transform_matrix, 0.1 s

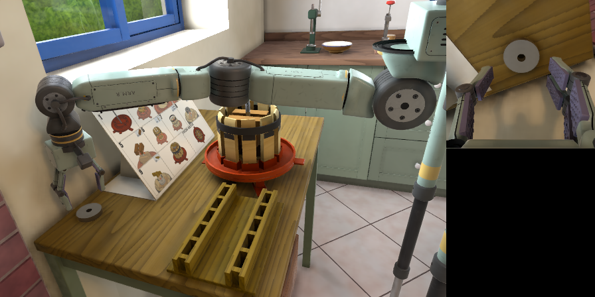R 892 267 846, 11 -5 -99, 43 90 0, 74. Base. Camera 329 721 1259, 35 -82 -46, -93 -36 -7
matrix: -0.897 0.427 0.112 0.892 0.424 0.904 -0.051 0.267 -0.123 0.002 -0.992 0.846; gripper: 0.074
base: 0.000 0.000 0.000

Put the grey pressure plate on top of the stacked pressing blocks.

matrix: -0.897 0.428 0.113 0.891 0.425 0.904 -0.050 0.268 -0.123 0.003 -0.992 0.833
